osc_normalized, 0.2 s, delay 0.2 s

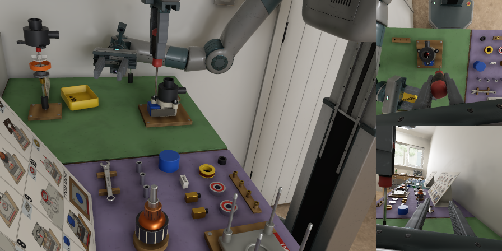R 655 -156 153, 26 97 0, 97 -26 0, 50. L 528 -131 224, 0 0 -100, -17 99 0, 29. Base. Camera 734 712 484, -31 -82 -48, -95 30 10

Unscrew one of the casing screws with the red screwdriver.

[0.000, 0.000, 0.000, 0.000, 0.000, 0.000, 0.21, -0.106, -0.023, -0.005, 0.001, 0.010, -0.714, 0.98, 0.000, 0.000, 0.000]
